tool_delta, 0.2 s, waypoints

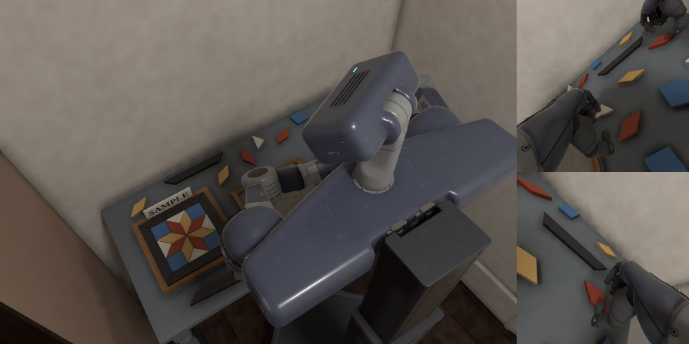R 335 1103 1035, 0 100 0, -62 0 78, 23, tips 16 20 107, 16 74 108, 6 43 74, -10 40 66, -21 39 60. L 187 1069 786, 0 100 0, 48 0 -88, 23, tips 16 -21 107, 16 -74 108, 6 -43 75, -10 -40 66, -21 -39 59. Base. Camera 1133, -6 81 59, 100 8 0

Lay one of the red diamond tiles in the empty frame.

R500500500500500500501t500500500i500500500m500500500r500500500l500500500 L528511521500501500501t500500500i500500500m500500500r501500500l500500500 B500500500
